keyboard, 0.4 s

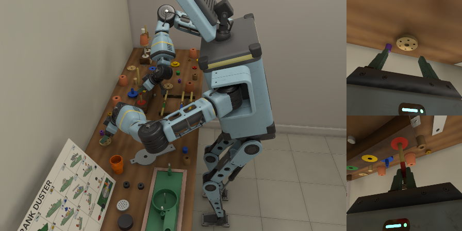R -200 922 1292, -66 70 26, -37 0 -93, 11. L -361 1002 1022, -57 81 8, -12 1 -99, 81. Base. Camera 1877, -1 65 76, 100 2 0

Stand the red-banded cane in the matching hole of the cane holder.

R> f29 x11
